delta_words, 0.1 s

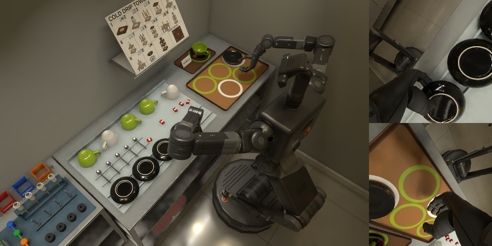R 372 1171 1305, -82 50 27, 33 81 -48, 31, tips 14 24 124, 21 70 126, 4 70 126, -13 70 121, -27 73 110. L 17 1232 802, -37 77 52, -44 -64 63, 21, tips 16 -30 123, 23 -69 124, 6 -64 123, -11 -43 56, -22 -42 51. Base. Camera 1284, 0 81 58, 100 0 0

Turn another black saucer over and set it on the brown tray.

R left 22 up 10 near 41 tipnear 3 ccw 4 tipleft 9 open 1t500500500i500500500m500500500r500500500l500500500 L left 1 up 23 away 2 tipnear 1 close 21t502479493i499516497m500506499r500500500l501500501 B500500500
